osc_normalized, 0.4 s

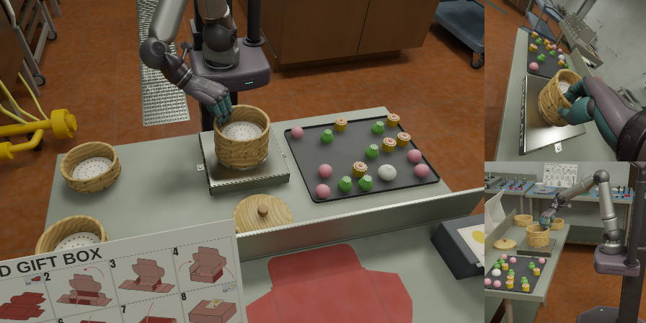R 480 -64 131, 11 21 -97, 48 85 24, 3, tips 16 35 124, 21 56 125, 4 52 124, -13 50 122, -28 57 109. Base. Camera 1258 -171 775, -68 14 -72, 21 98 0

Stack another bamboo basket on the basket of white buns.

[-0.002, -0.005, 0.013, 0.000, 0.000, 0.000, 0.62, 0.011, -0.113, 0.021, -0.001, 0.104, 0.016, -0.001, 0.074, 0.007, -0.002, 0.086, 0.009, -0.001, 0.061, 0.001, 0.000, 0.000, 0.000]
